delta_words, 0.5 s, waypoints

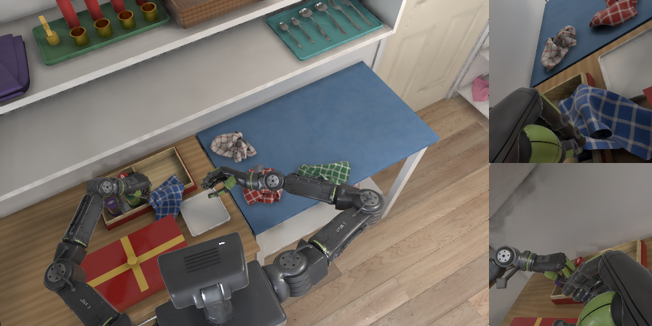R -162 1158 645, -83 24 -50, -52 0 85, 30, tips 15 25 125, 21 69 125, 4 70 125, -12 70 122, -28 72 109. L -410 1301 704, 5 100 5, -73 8 -67, 0, tips 14 -44 125, 23 -48 125, 3 -50 127, -13 -47 122, -28 -48 109. Base. Camera 2206, -3 84 54, 100 4 0

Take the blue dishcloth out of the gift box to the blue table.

R right 0 open 1t500500499i500500500m500500500r500501500l500500500 L right 32 up 127 near 25 tipaway 10 ccw 30 tipright 6 open 1t502483494i497509496m501507496r500499500l500499500 B500500500
